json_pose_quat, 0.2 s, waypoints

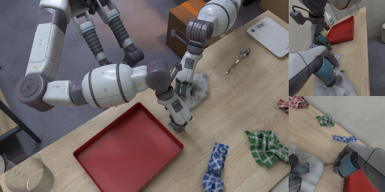R 805 -128 877, -8 0 -100, 100 4 -8, 0, tips 21 47 153, 30 65 155, 6 60 150. L 688 -3 874, 1 -1 -100, -63 77 -2, 36, tips 21 -29 153, 30 -87 155, 6 -85 154. Base. Camera 1069 -467 1790, -41 29 -87, 58 82 0
{"right": {"position": [0.805, -0.128, 0.877], "rotation": [0.028, -0.691, -0.722, 0.027], "gripper": 0.000, "thumb": [0.021, 0.047, 0.153], "index": [0.030, 0.065, 0.155], "middle": [0.006, 0.060, 0.150]}, "left": {"position": [0.688, -0.003, 0.874], "rotation": [0.003, -0.337, 0.941, -0.007], "gripper": 0.036, "thumb": [0.021, -0.029, 0.153], "index": [0.030, -0.087, 0.155], "middle": [0.006, -0.085, 0.154]}, "base": [0.000, 0.000, 0.000]}

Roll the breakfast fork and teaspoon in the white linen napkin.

{"right": {"position": [0.805, -0.128, 0.879], "rotation": [0.035, -0.690, -0.722, 0.034], "thumb": [0.026, 0.077, 0.140], "index": [0.029, 0.052, 0.149], "middle": [0.007, 0.046, 0.141]}, "left": {"position": [0.684, -0.003, 0.878], "rotation": [0.000, -0.333, 0.943, -0.004], "gripper": 0.040, "thumb": [0.021, -0.028, 0.153], "index": [0.030, -0.088, 0.155], "middle": [0.006, -0.089, 0.155]}}
